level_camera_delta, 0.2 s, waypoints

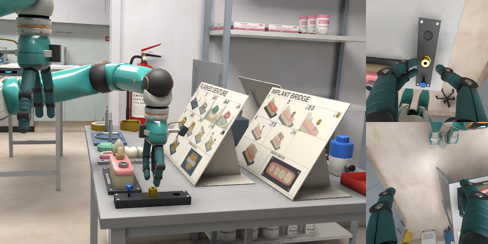R -265 142 761, 0 100 0, -8 0 100, 126, tips 0 -75 146, 12 74 147, -12 74 147. L -57 326 1007, -1 100 0, 31 0 -95, 35, tips 0 26 145, 12 -25 147, -12 -25 147. Base. Camera 398, 1 18 98, 100 -5 0

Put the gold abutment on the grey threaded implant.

R500500500 L500503500500494499501t500500500i500500500m500500500 B500500500
